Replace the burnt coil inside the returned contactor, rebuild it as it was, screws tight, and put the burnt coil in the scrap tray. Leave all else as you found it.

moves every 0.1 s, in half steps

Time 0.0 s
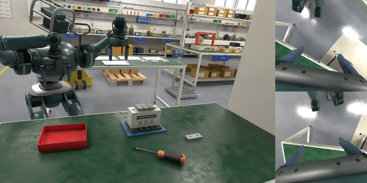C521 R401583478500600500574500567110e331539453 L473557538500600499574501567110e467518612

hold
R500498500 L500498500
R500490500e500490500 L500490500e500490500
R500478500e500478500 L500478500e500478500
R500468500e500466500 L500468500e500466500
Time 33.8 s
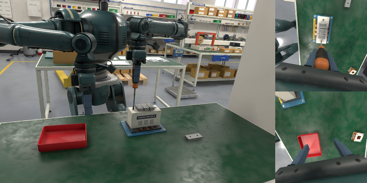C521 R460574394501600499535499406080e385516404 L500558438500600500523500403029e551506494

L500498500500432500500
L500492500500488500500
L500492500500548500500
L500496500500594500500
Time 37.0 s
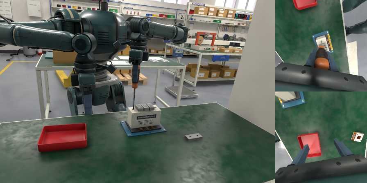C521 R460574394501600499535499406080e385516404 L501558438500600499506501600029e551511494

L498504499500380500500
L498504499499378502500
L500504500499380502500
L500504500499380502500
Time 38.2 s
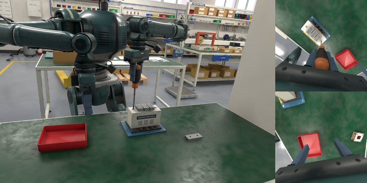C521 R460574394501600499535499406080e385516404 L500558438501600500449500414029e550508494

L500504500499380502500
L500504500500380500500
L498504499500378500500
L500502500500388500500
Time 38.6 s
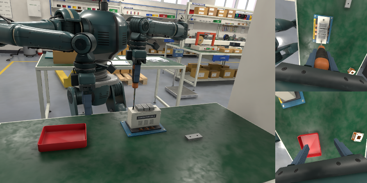C521 R460574394501600499535499406080e385516404 L500558438500600500534500406029e551507494

L500498500500434500500
L500492500500490500500
L500492500500550500500
L500496500500594500500
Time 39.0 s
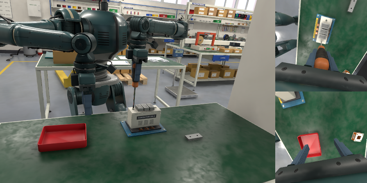C521 R460574394501600499535499406080e385516404 L500557438500600500536500407029e551506494

L500498500500614500500
L500498500500616500500
L500500500500616500500
L500500500500616500500
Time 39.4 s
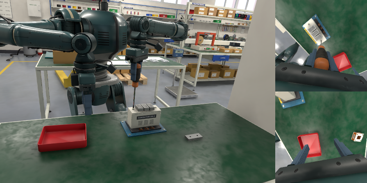C521 R460574394501600499535499406080e385516404 L500557438500600500453500412029e551507494

L500500500500618500500
L500500500500618500500
L500500500500616500500
L500500500500618500500
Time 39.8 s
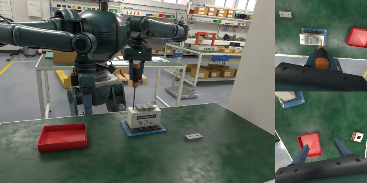C521 R460574394501600499535499406080e385516404 L500557438500600500400500491029e551509494

L500500500500618500500
L500498500500618500500
L500498500500618500500
L500500500500610500500
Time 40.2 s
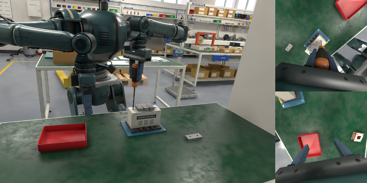C521 R460574394501600499535499406080e385516404 L500556438500600499422501563029e551509494

L500500500500570500500
hold
L500500500500504500500
hold
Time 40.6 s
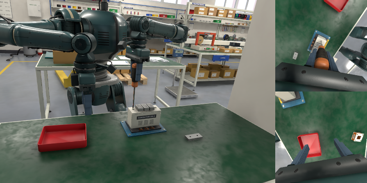C521 R460574394501600499535499406080e385516404 L500557438500600499445501584029e551510494

hold
L500500500500548500500
L500500500500598500500
L500498500500616500500
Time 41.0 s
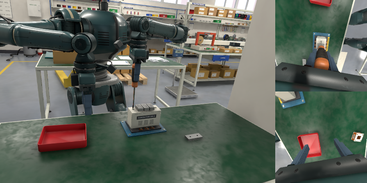C521 R460574394501600499535499406080e385516404 L500557438500600499478501598029e551510494

L500498500500616500500
L500500500500616500500
L500500500500616500500
L500500500500618500500
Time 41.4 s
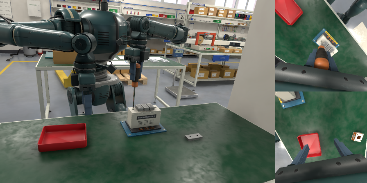C521 R460574394501600499535499406080e385516404 L500557438499600499569501572029e551511494

L500502500500608500500
L500508500500568500500
L500510500501516498500
L498506499500456500500
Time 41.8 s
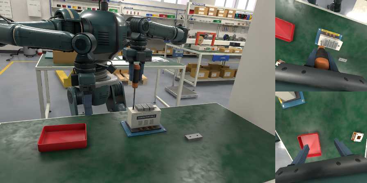C521 R460574394501600499535499406080e385516404 L500558438500600499590500544029e551512494

L498504499500406500500
L500504500499384502500
L500504500499380502500
L500504500499380502500
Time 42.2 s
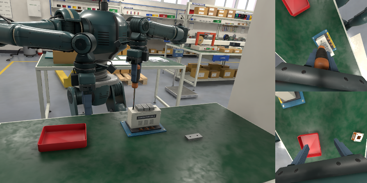C521 R460574394501600499535499406080e385516404 L501558438500600499527501596029e551511494

L498504499500380500500
L498504499500380500500
L498504499499380502500
L500504500499378502500
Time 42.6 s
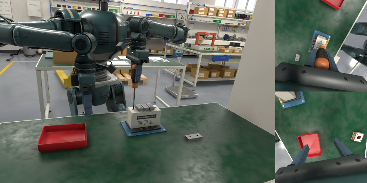C521 R460574394501600499535499406080e385516404 L501558438500600499443501582029e551511494

L498504499499378502500
L498504499499380502500
L498504499499380502500
L498504499499380502500e503506503
